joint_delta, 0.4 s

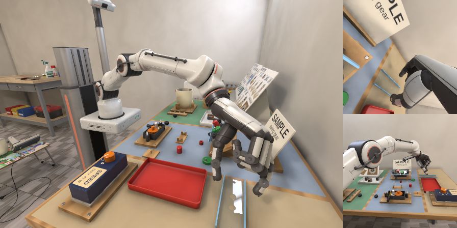R joints 27 58 40 -33 46 -27, 820 -473 59, -10 -49 -87, 98 -20 0, 45, tips 21 21 177, 21 112 178, 9 62 105, -14 57 94, -30 55 84. Torso joints 391. Base. Camera 775 -805 340, -31 89 -34, 95 32 -3

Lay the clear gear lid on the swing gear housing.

R509516514506462515499t500500500i500500500m500500500r500500500l500500500 B500500500
